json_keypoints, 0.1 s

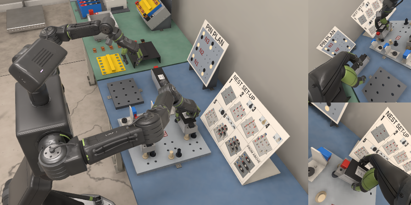R 618 58 81, 0 0 -100, 100 1 0, 63, tips 14 8 124, 24 86 126, 6 86 126, -10 43 57, -22 42 51. L 444 375 220, 0 -1 -100, -94 35 -1, 34, tips 15 -23 124, 24 -72 125, 6 -71 125, -10 -40 66, -21 -39 59. Base. Camera 148 -899 1174, 22 69 -69, 95 -31 0
{"right": {"points": [617.9, 57.8, 201.0, 576.1, 57.3, 81.0, 659.4, 57.9, 80.9], "thumb": [14.4, 7.7, 124.5], "index": [23.5, 85.9, 125.7], "middle": [5.7, 86.0, 125.7], "ring": [-10.0, 42.6, 56.5], "little": [-22.1, 41.8, 51.1]}, "left": {"points": [444.0, 376.2, 339.6, 418.9, 384.1, 219.5, 469.4, 365.3, 219.8], "thumb": [15.1, -22.6, 124.1], "index": [24.3, -71.6, 125.2], "middle": [6.0, -71.4, 125.4], "ring": [-10.0, -40.0, 65.9], "little": [-21.1, -39.2, 59.5]}, "base": [0.0, 0.0, 0.000]}

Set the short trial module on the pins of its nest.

{"right": {"points": [617.8, 57.7, 200.2, 570.7, 57.0, 80.3, 664.4, 57.8, 80.1], "thumb": [15.4, 2.6, 124.5], "index": [23.5, 89.9, 125.7], "middle": [5.7, 90.0, 125.7], "ring": [-10.0, 41.6, 60.5], "little": [-22.1, 40.8, 54.1]}, "left": {"points": [444.3, 375.8, 339.6, 419.0, 383.9, 219.5, 469.8, 365.0, 219.8], "thumb": [15.1, -22.7, 124.1], "index": [24.3, -71.4, 125.3], "middle": [6.0, -71.8, 125.4], "ring": [-10.0, -40.0, 65.4], "little": [-20.8, -38.8, 59.0]}, "base": [0.0, -0.1, 0.000]}
